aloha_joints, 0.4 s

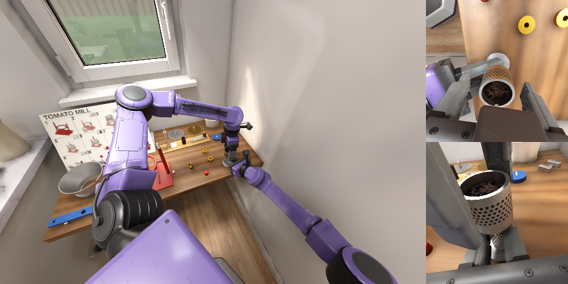R joints 68 -12 81 54 118 11 -51, 505 320 35, 21 90 -37, 97 -22 0, 22. L joints 128 56 40 102 -49 -83 -159, 505 320 99, 0 0 -100, 60 80 0, 78. Torso joints 685. Head 43 44. Camera 110 56 624, 52 49 -70, 69 -73 0
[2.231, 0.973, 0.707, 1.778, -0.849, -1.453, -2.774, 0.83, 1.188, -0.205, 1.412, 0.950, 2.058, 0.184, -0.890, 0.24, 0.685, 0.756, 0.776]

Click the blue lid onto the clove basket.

[2.351, 0.945, 0.647, 1.740, -0.733, -1.515, -2.463, 0.83, 1.187, -0.205, 1.413, 0.950, 2.058, 0.184, -0.890, 0.14, 0.685, 0.755, 0.777]
